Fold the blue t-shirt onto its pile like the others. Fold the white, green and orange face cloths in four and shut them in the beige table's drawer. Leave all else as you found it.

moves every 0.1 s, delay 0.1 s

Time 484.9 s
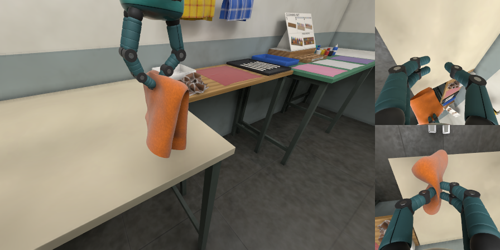C534 R488518317492599494415490449005t500490643i512511645m488511645e567453321 L420529284501584555454452575028t500523645i512478647m488478646e382458191 E469534

B496509500
B495512500
B494514500
B493516500
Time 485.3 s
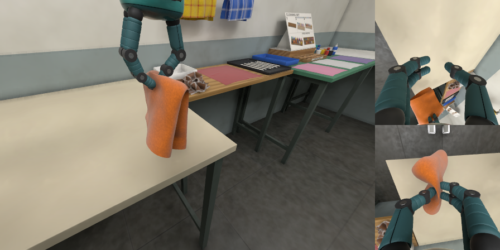C534 R488518317492599494415490449005t500490643i512511645m488511645e567453321 L420529284501584555454452575028t500523645i512478647m488478646e382458191 E469534

B492519500
B491521500
B490523500
B489526500
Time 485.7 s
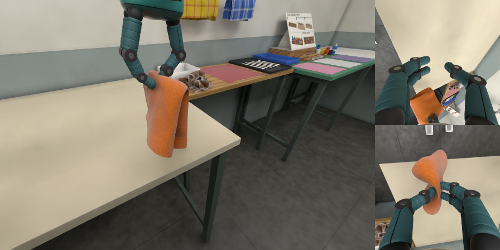C534 R488518317492599494415490449005t500490643i512511645m488511645e567453321 L420529284501584555454452575028t500523645i512478647m488478646e382458191 E469534

B488528500
B487529500
B486531500
B485533500
